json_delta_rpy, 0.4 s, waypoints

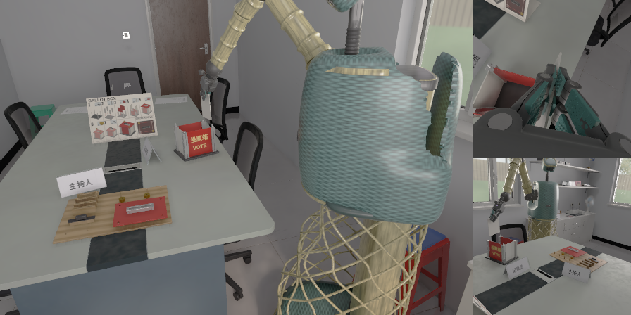R 790 -629 331, 47 -47 -75, -71 -71 0, 2. Base. Camera 115 1123 780, 25 -88 -41, -97 -26 -3

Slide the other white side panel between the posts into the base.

{"arm": {"position": {"x": 0.2, "y": -1.2, "z": -12.1}, "rotation": {"roll": 0.0, "pitch": -0.2, "yaw": -0.1}, "grip": 0.00}}
